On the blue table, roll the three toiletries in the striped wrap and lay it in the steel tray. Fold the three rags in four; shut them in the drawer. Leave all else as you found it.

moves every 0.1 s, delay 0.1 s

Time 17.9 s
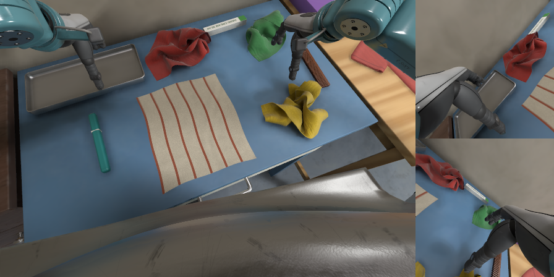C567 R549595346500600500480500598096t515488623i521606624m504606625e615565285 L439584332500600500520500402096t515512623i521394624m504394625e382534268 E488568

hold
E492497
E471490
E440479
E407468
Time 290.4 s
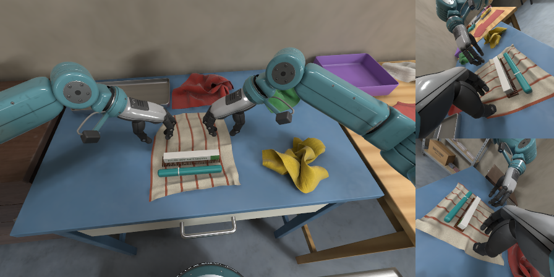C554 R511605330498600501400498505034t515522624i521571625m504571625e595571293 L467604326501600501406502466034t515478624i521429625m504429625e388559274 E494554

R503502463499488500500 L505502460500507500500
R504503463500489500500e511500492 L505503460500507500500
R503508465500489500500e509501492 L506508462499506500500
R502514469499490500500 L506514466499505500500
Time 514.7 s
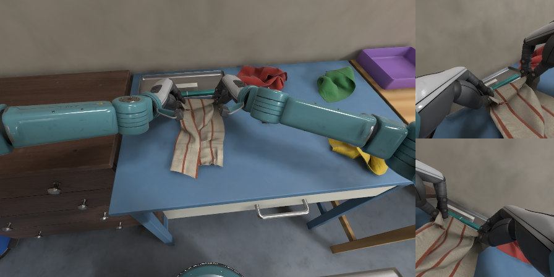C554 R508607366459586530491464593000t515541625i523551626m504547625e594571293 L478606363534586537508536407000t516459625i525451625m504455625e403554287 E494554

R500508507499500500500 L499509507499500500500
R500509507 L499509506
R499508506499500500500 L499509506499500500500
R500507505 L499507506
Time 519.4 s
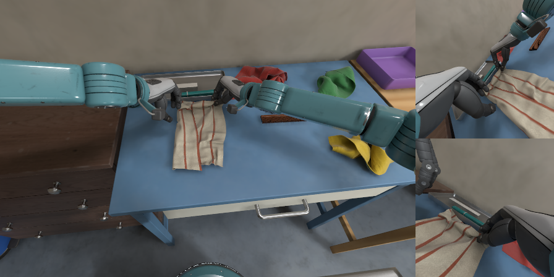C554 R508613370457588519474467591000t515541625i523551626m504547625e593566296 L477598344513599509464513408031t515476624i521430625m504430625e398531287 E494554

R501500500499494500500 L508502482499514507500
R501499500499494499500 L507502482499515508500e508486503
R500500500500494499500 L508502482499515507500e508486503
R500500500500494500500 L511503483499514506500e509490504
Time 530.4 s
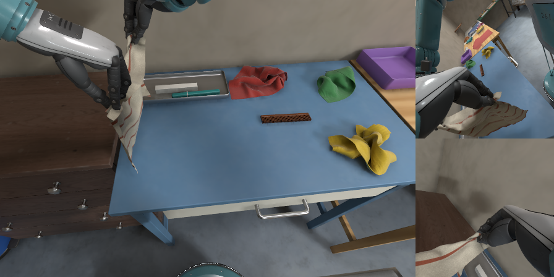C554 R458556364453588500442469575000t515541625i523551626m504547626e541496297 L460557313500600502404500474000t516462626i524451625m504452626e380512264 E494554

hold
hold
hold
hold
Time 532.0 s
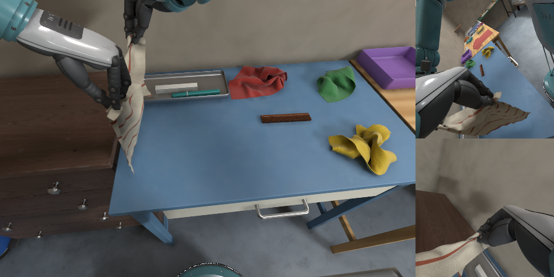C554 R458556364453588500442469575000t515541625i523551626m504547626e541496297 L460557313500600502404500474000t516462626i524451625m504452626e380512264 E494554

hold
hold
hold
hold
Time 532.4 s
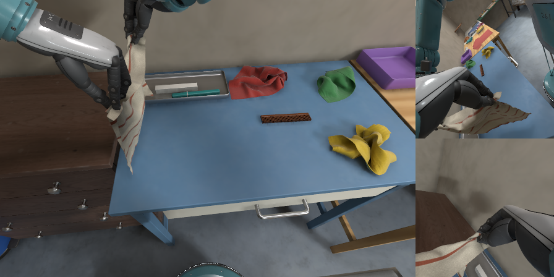C554 R458556364453588500442469575000t515541625i523551626m504547626e541496297 L460557313500600502404500474000t516462626i524451625m504452626e380512264 E494554

R499507500 L500506499
R498515500 L499514499
R501523501e510518514 L501522499
R505526502501500500500e517521516 L506525499
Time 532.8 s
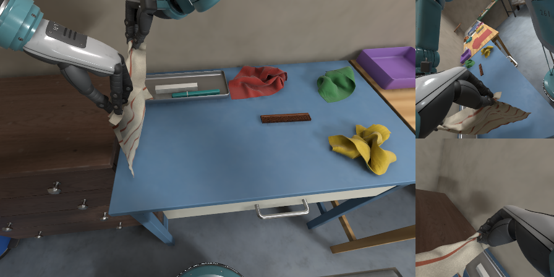C554 R458560364453588500442469575000t515541625i523551626m504547626e542498298 L460561313500600502404500474000t516462626i524451625m504452626e380513264 E494554

R514526503 L515525500
R521524502 L522523501
R525522502 L525522502
R526522502 L526522502e517499520
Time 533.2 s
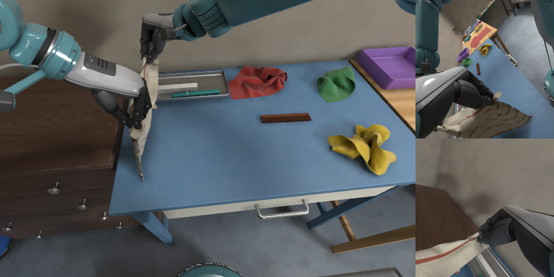C554 R464571365453588501442468575000t515541625i523551626m504547626e550506304 L467572313499600502404500474000t516462626i524451625m504452626e383515268 E494554

R526522503 L526522502e518498520
R525522502 L525522503e519500520
R525522503 L525522503
R525524502 L525523502
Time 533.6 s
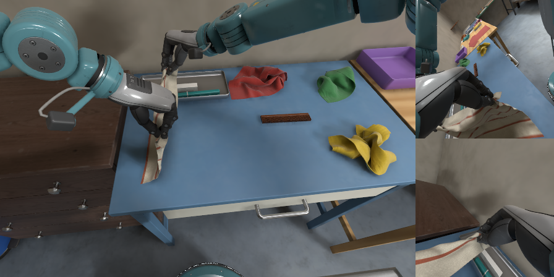C554 R475580365453588501442468575000t515541625i523551626m504547626e562513308 L477581314499600501404500474000t516462626i524451625m504452626e391515277 E494554

R525523503 L525523503
R525523502 L524523502
R525523502 L524523502e524504517
R524523502 L524522503e525504516
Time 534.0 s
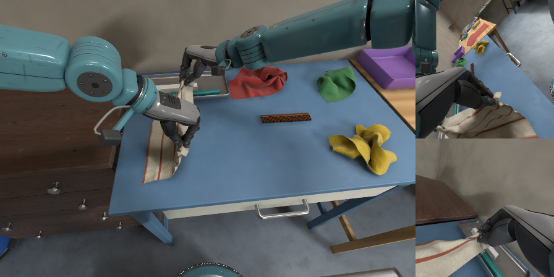C554 R486590366453588501442468575000t515541625i523551626m504547626e572522309 L488591315499600502404500474000t516462626i524451625m504452626e400517285 E494554

R524524503 L524523502e527508516
R524524503 L525523502e526511515
R525523503 L524524503e527512514
R524522502 L524522503
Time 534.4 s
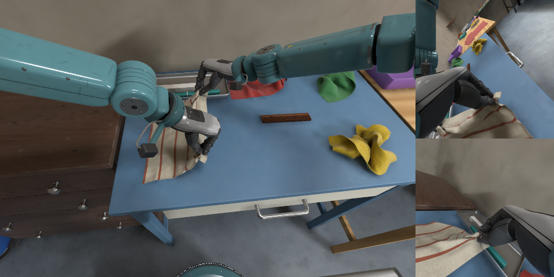C554 R496600367453588501442469575000t515541625i523551626m504547626e580531308 L499601316499600501404500474000t516462626i524451625m504452626e412520292 E494554

R521520502 L521519502
R517517502 L517517501
R514513502 L513513501
R511510501 L511510501e509516504
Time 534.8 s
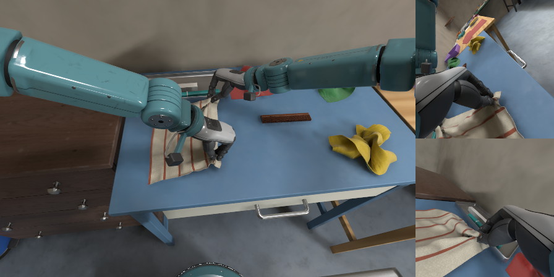C554 R505608368453588501442469575000t515541625i523551626m504547626e586538307 L507609316499600501404500474000t516462626i524451625m504452626e421526297 E494554

R510509501 L510509501e505517503
R510509501 L509509501e505516502
R508508500 L508507502e503513501
R505505500 L506505501e502511501
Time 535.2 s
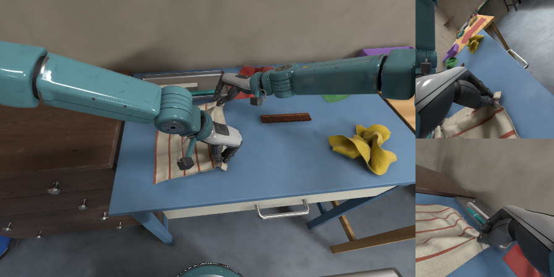C554 R509612369453588501442469575000t515541625i523551626m504547626e588542305 L511613317499600502404500473000t516462626i524451625m504452626e424532298 E494554

hold
R501501501
hold
hold
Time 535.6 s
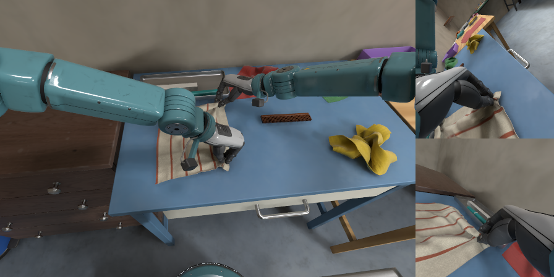C554 R510612369453588501442469575000t515541625i523551626m504547626e589543305 L512614317499600502404500474000t516462626i524451625m504452626e425535298 E494554

hold
L501501500t501481493
Lt500489495i497504498m500499498
L501501500t500503498i498491500m499487500
L501500500t500512499i499482500m500480500
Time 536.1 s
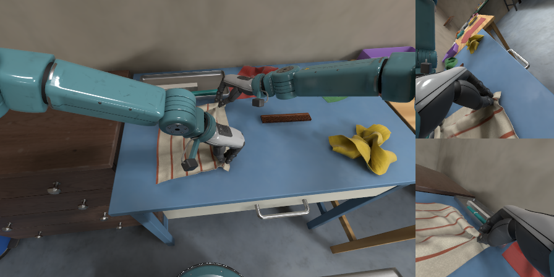C554 R510613369453588501442469575000t515541625i523551626m504547626e589543305 L512614317499600502404500473000t515462625i522451625m504451625e425535298 E494554

L501499500t501515500i499480500m500485500
L501497500m500489500
L500494500t500505500i499495500m500495500
L499493500t500501500
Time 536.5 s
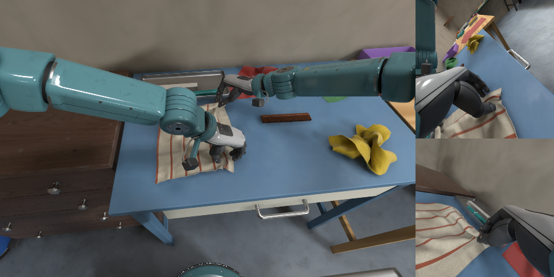C554 R510613369453588501442469575000t515541625i523551626m504547626e589543305 L513613317499600502404500473029t515476624i521430626m504432625e425535298 E494554

L494491502501496499500
L489489503501492499500
L482486504501488500500
L477485505501485500500
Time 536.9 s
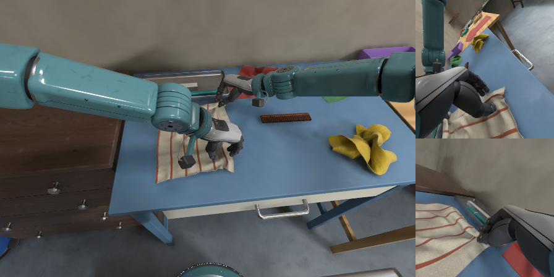C554 R510613369453588501442469575000t515541625i523551626m504547626e589543305 L510609318500600503406501466030t515476624i521431626m504431625e422533297 E494554

L475484506501483499500
L474484507501483499500
L474484507501483500500
L474484507501484500500
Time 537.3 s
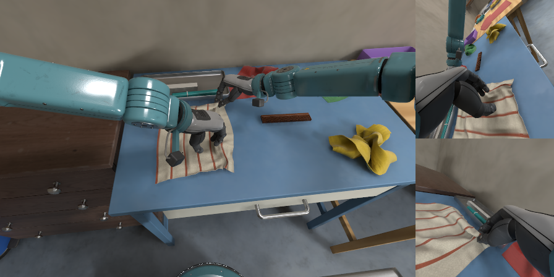C554 R510613369453588501442469575000t515541625i523551626m504547626e589543305 L499602321500600505417503444030t515476624i521431626m504431625e412531294 E494554

L473486509501485499500e480493489
L470490512501486498500e478495487
L467494518501488497500e475500485
L464497522502490495500e472504482
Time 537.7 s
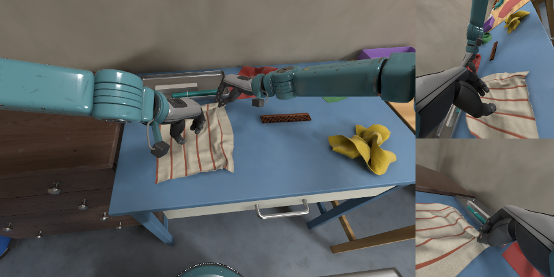C554 R510613369453588501442469575000t515541625i523551626m504547626e589543305 L487597325502600506431506428030t515476624i521431626m504431625e402529289 E494554

L462499524502490495500
L461500524502491495500
L461500525502491495500
L461500525502491495500
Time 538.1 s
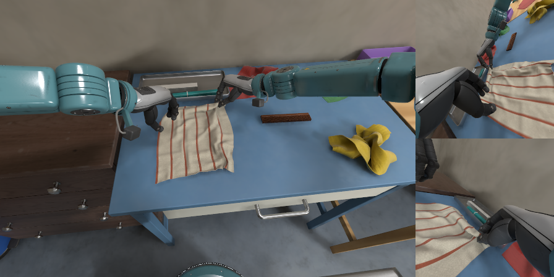C554 R510613369453588501442469575000t515541625i523551626m504547626e589543305 L471596336508599510443513419030t515476624i521431626m504431625e391531281 E494554

L462499525502491494500
L463499524502491495500e487501486
L469499519502493496500e491500490
L478499514502495497500e494501493
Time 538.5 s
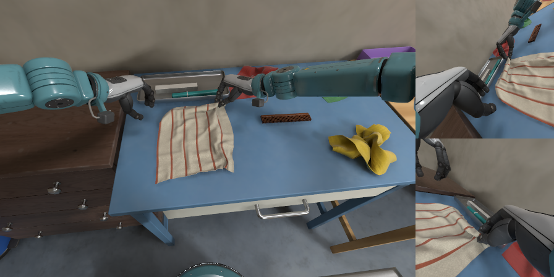C554 R510613369453588501442469575000t515541625i523551626m504547626e589543305 L455596346514598514455519413030t515476624i521431626m504431625e384533274 E494554

L489500508501497498500
hold
hold
hold
hold
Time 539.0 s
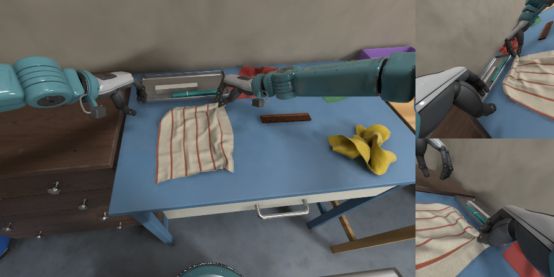C554 R510613369453588501442469575000t515541625i523551626m504547626e589543305 L451596349516597516459521411030t515476624i521431626m504431625e382533273 E494554

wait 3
Rt502515494i497491496m501497497 Lt500501500i500499500m500499500
R501500500t501500498i498503499m500509500
R502499500t501483500i500520501m500519501
R502497500499500501500t501477500i500522500m500522501 L500500500499499501500
R502494501t500479500i499519499m500515499
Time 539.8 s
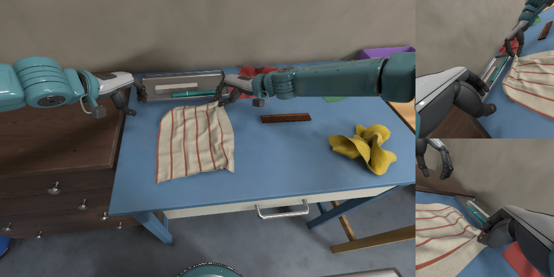C554 R511613369453588501442469575003t515539624i522557626m504556625e589543305 L451596349516597516459521411032t515477624i521430626m504430625e382533273 E494554

R503493501500500500500t500490500i499508499m500510499 L500500500500500500500
R504492500 L501500501
R507491500500501499500 L502501504500499501500
R514488498498506495500 L505501510498495502500
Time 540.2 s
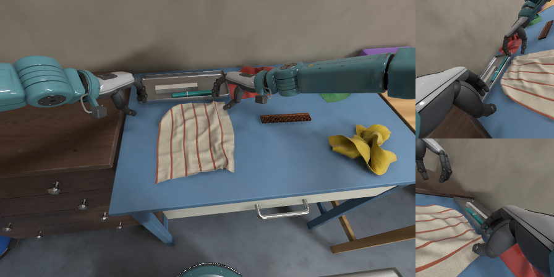C554 R512610369453588500442469575040t515519624i521575625m504573625e590541305 L451596349516598515459520411032t515477624i521430626m504430625e382533273 E494554

R520485496497510492500i500499500 L508502516497492504500
R525483494497512490500 L510503519496490505500
R526484494496512490500 L510504519496490505500
R521487496497509493500 L507503515498492504500
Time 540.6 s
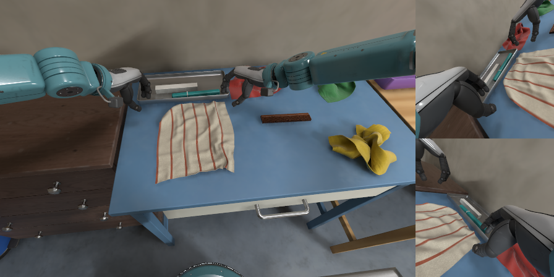C554 R520604368461592503449476583040t515519625i521574625m504574625e592527303 L454597355509599512467515407032t515477624i521430626m504430625e389533280 E494554

R513492497498506495500 L504502510499495503500
R509494499499505496500 L504501507499497502500
R509494499499504496500e500487497 L504501507499497501500
R509495497499504497500e506495496 L503501507499497501500
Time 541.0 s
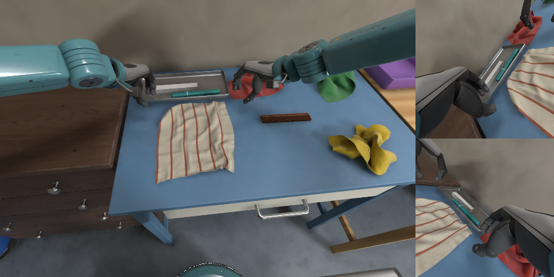C554 R527600366470595504458483589040t515519625i521574625m504574625e591515301 L456598360504599510475510404032t515477624i521430626m504430625e395533285 E494554

R510495496498504497500e508495494 L503502507499496502500
R517493494498507495500e510492492 L506502511498494502500e517497511
R525494489498509492500e517491487 L509503517498492502500
R532497484498510492500e526500484 L510502520498491502500
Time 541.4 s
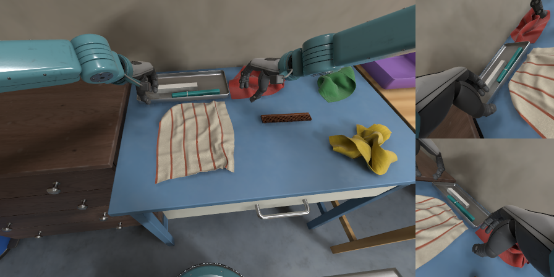C554 R533597364475597503464487592040t515519625i521574625m504574625e595512298 L458598363501600508481508402032t515477624i521430626m504430625e400533288 E494554

R535505479498509492500e532509482 L510504519498491501500
R535507478498509493500e534515480 L510504520499491500500
R535507477498509493500e534519478 L509503519500491499500
R535508477498509493500e532521478 L509504518499491499500
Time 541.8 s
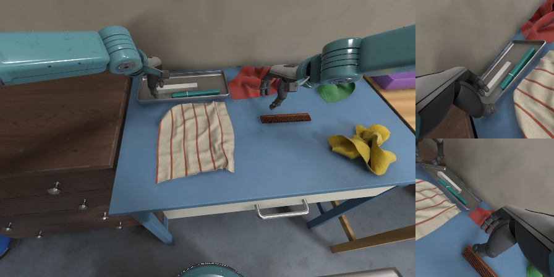C554 R547599357487599504476493597040t515519625i521574625m504574625e607515291 L462600372499600505494505400032t515477624i521430626m504430625e412534294 E494554

R534507478498509493500 L509504519499491500500
R529505482499508494500 L508502516500492500500
R521504486499506495500e516519483 L505501512500494500500
R511503493 L502501507
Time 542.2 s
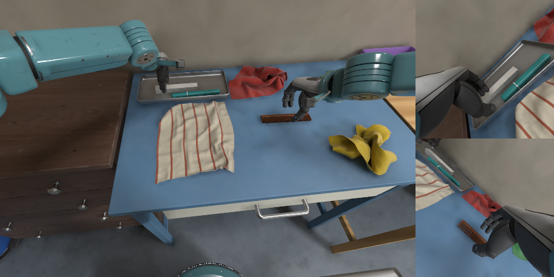C554 R561601347497600503488497599040t515519625i521574625m504574625e618521281 L466601379499600503507503400032t515477624i521430626m504430625e422537298 E494554

hold
R500499500 L500500500
hold
B501500500
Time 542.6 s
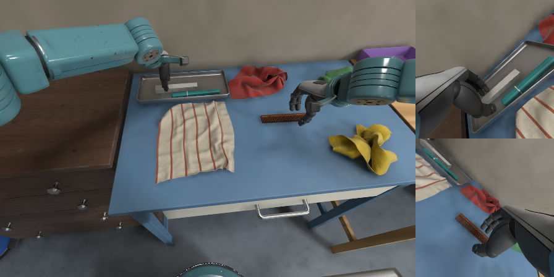C554 R565601345499600502491498600040t515519625i521574625m504574625e621526278 L467601381499600503510503401032t515477624i521430626m504430625e425537298 E494554

B508500499
B520499499
B528499498
B524500498
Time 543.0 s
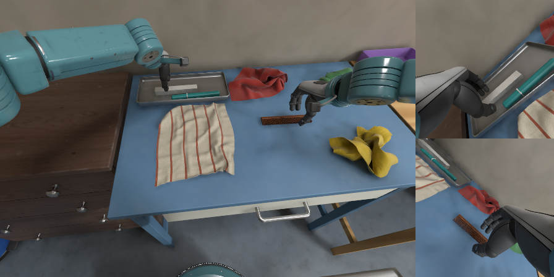C554 R565601345499600502491498600040t515519625i521574625m504574625e621526279 L467601381499600503509503401032t515477624i521430626m504430625e425538299 E494554

B511500499
hold
hold
hold
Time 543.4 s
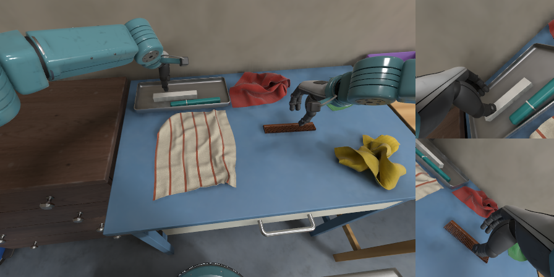C554 R565601345499600502491498600040t515519625i521574625m504574625e621525279 L467601381499600503510503400032t515477624i521430626m504430625e425538298 E494554

hold
hold
hold
L501501500
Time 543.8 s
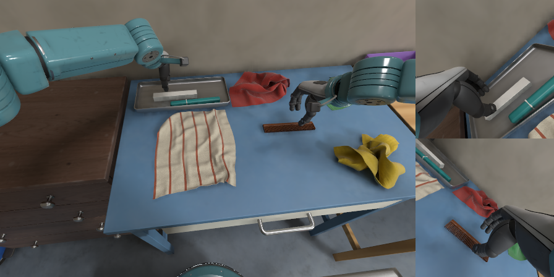C554 R565601345499600502491498600040t515519625i521574625m504574625e621525278 L467601381499600503509503400032t515477624i521430626m504430625e425538298 E494554

L502504500
L503505500
L503505500
L503505501
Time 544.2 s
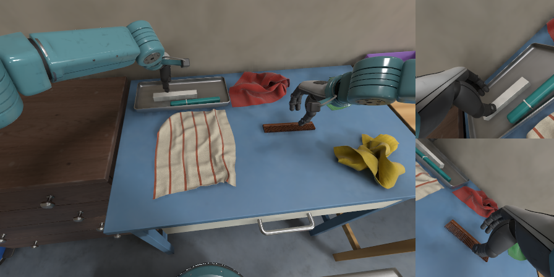C554 R565601345499600502491498600040t515519625i521574625m504574625e621525278 L467603381499600503509503400032t515477624i521430626m504430625e426538298 E494554

L503505501500499500500
L503505500
L503505500
L504505500
